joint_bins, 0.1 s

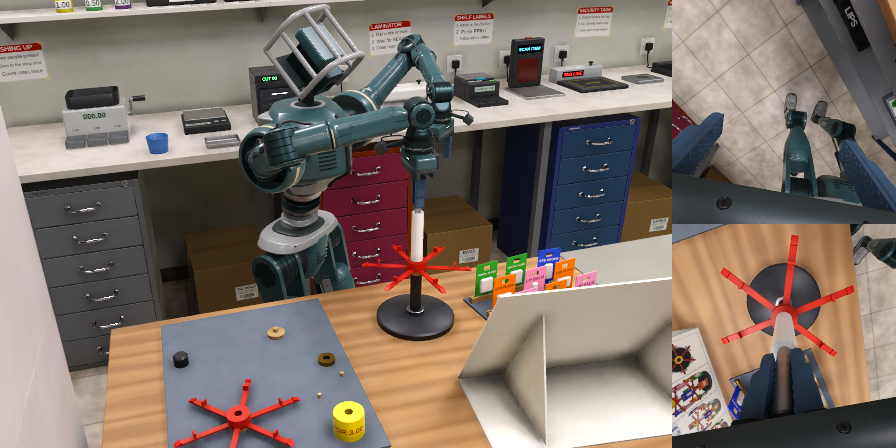R joints 122 42 -104 85 -67 99 -2, 489 -235 324, 0 0 -100, -70 71 0, 14. L joints -20 127 31 129 -59 74 -129, 327 256 245, 0 0 -100, 0 -100 0, 110. Torso joints 490. Base. Camera 1074 -1482 907, -49 76 -42, 85 53 -3

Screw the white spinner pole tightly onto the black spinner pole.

130 127 124 126 131 126 166 1 128 128 128 128 128 128 128 255 128 128 128 128
